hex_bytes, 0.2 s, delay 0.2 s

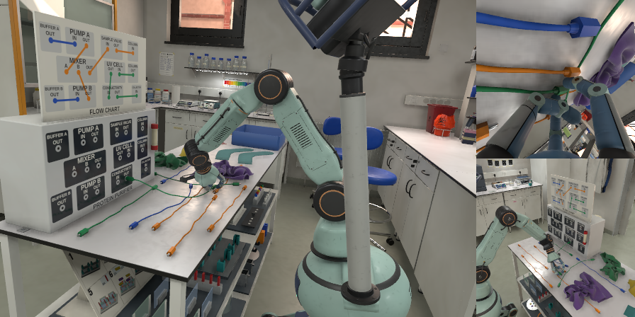R -69 448 1200, 21 74 64, 22 -68 70, 31, tips 0 28 103, 18 11 147, -18 11 146. Base. Camera 455, 2 25 97, 100 -8 0

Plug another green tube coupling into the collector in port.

800800800800800800F3E80080080072C77D7C185C7D079E800800800
